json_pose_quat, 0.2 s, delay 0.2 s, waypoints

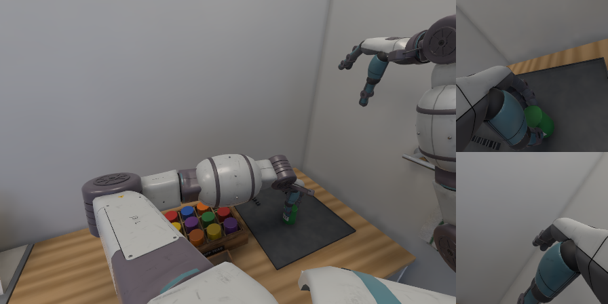R 788 99 539, 52 24 -82, 74 35 57, 119, tips 21 -14 152, 30 130 154, 6 130 155. L 719 226 78, 0 0 -100, -96 29 0, 42, tips 21 -26 153, 34 -88 154, 9 -89 154. Base. Camera 62 257 663, 83 28 -48, 30 -95 -3
{"right": {"position": [0.788, 0.099, 0.539], "rotation": [0.163, 0.513, 0.804, 0.252], "gripper": 0.119, "thumb": [0.021, -0.014, 0.152], "index": [0.030, 0.130, 0.154], "middle": [0.006, 0.130, 0.155]}, "left": {"position": [0.719, 0.226, 0.078], "rotation": [0.001, -0.597, 0.803, -0.001], "gripper": 0.042, "thumb": [0.021, -0.026, 0.153], "index": [0.034, -0.088, 0.154], "middle": [0.009, -0.089, 0.154]}, "base": [0.000, 0.000, 0.000]}

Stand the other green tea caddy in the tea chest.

{"right": {"rotation": [0.158, 0.516, 0.805, 0.247]}, "left": {"position": [0.718, 0.230, 0.102], "rotation": [0.001, -0.598, 0.802, 0.000], "gripper": 0.027, "thumb": [0.022, -0.042, 0.150], "index": [0.033, -0.079, 0.153], "middle": [0.009, -0.081, 0.152]}, "base": [0.000, 0.000, -0.001]}
